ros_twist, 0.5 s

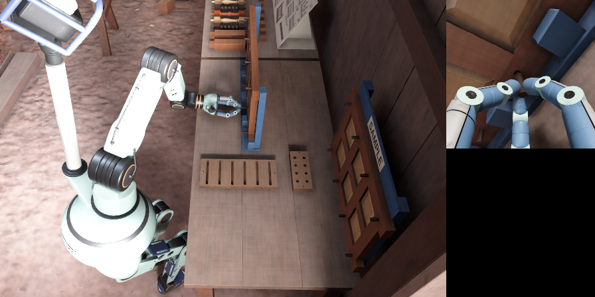R 563 77 43, 75 -65 -16, -13 11 -99, 4, tips 0 -9 146, 10 5 146, -8 4 146. Base. Camera -199 -757 1289, 37 46 -81, 77 -63 0

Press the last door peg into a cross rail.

twist: {linear: {x: 0.017, y: -0.014, z: 0.000}, angular: {x: 0.00, y: 0.00, z: 0.00}}
gripper: {position: 0.011}
thumb: {thumb_x: 0.000, thumb_y: 0.000, thumb_z: 0.000}
index: {index_x: 0.000, index_y: 0.000, index_z: 0.000}
middle: {middle_x: 0.000, middle_y: 0.000, middle_z: 0.000}
cmd_vel: {linear: {x: 0.000, y: 0.000}, angular: {z: 0.000}}
